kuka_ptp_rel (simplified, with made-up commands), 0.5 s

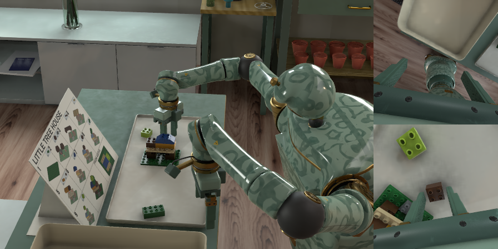R joints 90 89 -81 96 -122 101 25, 440 -543 822, 0 0 -100, -74 -67 0, 43. L joints 143 39 -99 106 162 -118 107, 462 164 1059, 0 0 -100, 0 -100 0, 110. Torso joints 191. Base. Camera 720 1307 2002, -16 -84 -52, -98 18 1

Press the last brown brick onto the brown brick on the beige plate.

R: PTP_REL {A1 -0.65, A2 -0.20, A3 -0.34, A4 -0.34, A5 0.46, A6 -1.26, A7 0.47}
R: GRIP(3.0)
